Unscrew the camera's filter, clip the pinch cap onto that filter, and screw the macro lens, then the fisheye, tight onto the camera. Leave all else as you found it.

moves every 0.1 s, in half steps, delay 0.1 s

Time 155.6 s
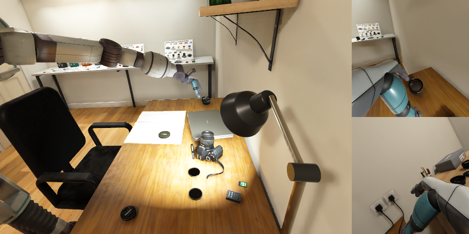C528 R477612218583535543551483415119t521486652i530630654m506630655e310607250 L535627567544589489476500403065t522500653i521384654m508446593e412535496

hold
hold
R500498500 L500498500
R500496500 L500496500
Re503510501 L500496500e493494514
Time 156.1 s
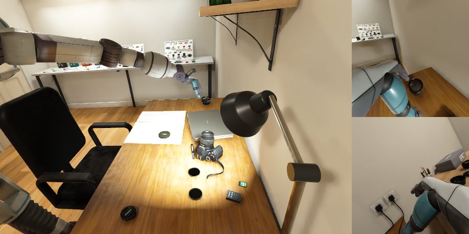C528 R477612218583535543551483416119t521486652i530630654m506630655e310607250 L536627567544589489476500403065t522500653i521384654m508446593e412534496

Re503518501 L500498500e488496523
R500500500e503526501 L500500500e485500529
R503492501e505528502 Le482500528
Re505532502 Le482506528
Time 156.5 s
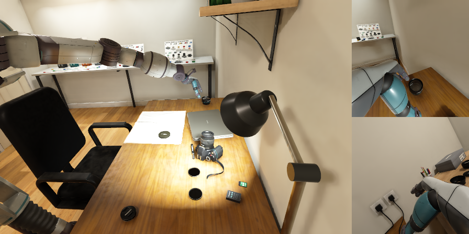C528 R477612218583535543551484416119t521486652i530630654m506630655e310611251 L536627567544589489476500403065t522500653i521384654m508446593e409534501

Re505536502 Le479512527
Re504540500 Le479518527
R501496502e506542499 Le478520525
Re505542498 Le479524523
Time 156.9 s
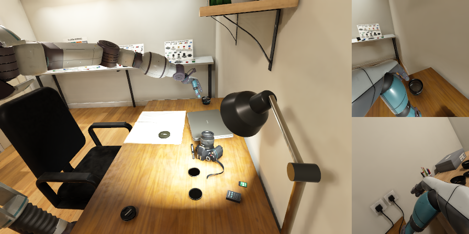C528 R477612218583535543551484415119t521486652i530630654m506630655e311619251 L536627567544589489476500403065t522500653i521384654m508446593e405538507

Re507542497 L500498500e480524520
Re506540495 Le483526516
R500500500e506538493 L500500500500500500500e484526514
Re507538492 Le486526513
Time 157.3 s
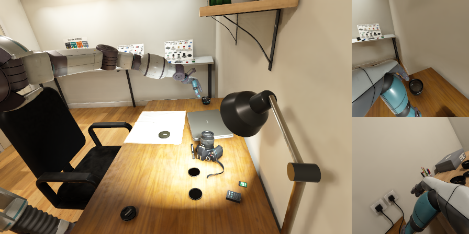C528 R477611218583535543551484415119t521486652i530630654m506630655e313627250 L535627567544589489476500403065t522500653i521384654m508446593e402543510

Re507538492 Le488528512
Re508538490 L500500500e487528510
R500500500e508536490 Le489526509
R500502500e507530490 L500502500e492522506
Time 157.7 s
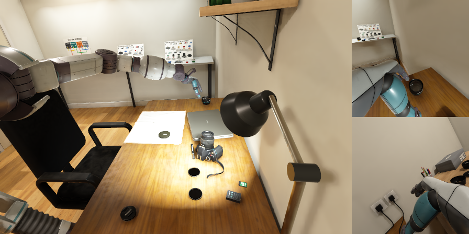C528 R477612218583535543551484415119t521486652i530630654m506630655e314635248 L535627567544589489476500403065t522500653i521384654m508446593e399549512

Re506522493 Le494518505
Re504516494 L500502500e497514503
R501502502 L500504500e496508502
Le498506501
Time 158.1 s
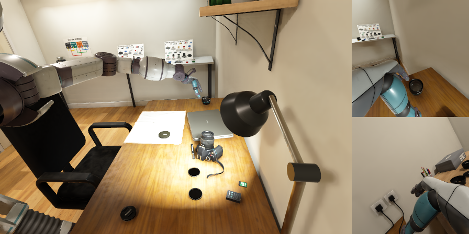C528 R477612218583535543551484415119t521486652i530630654m506630655e315639247 L535627567544589489476500403065t522500653i521384654m508446593e398551513

R500502500 L500502500
hold
hold
L511508510501500502500t500496500i500504500
L523514522500498504500t500495501i500505501
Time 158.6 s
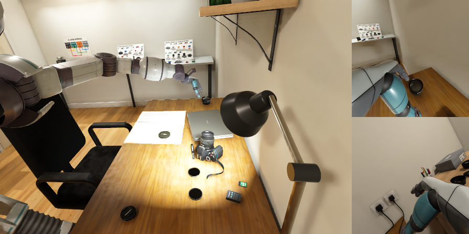C528 R477612218583535543551483415119t521486652i530630654m506630655e315639247 L536627567544589489476500403064t522500653i521384654m508446593e399552513

L539522533501498506500t500498500i500501500
L549526539501498508500t500498500i500502500
L550528541503498507500t500493500i501507500m500500498
L543530537503498507500t500499500i500501500m500500501
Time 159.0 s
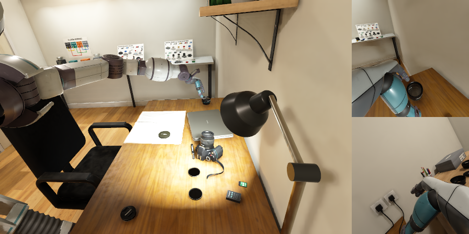C528 R477612218583535543551483415119t521486652i530630654m506630655e315639247 L542631573541591489476499403059t522496653i521388655m508446593e411555508

L524530524t500502500i500497500m500500501
L511530510
L500520504
hold
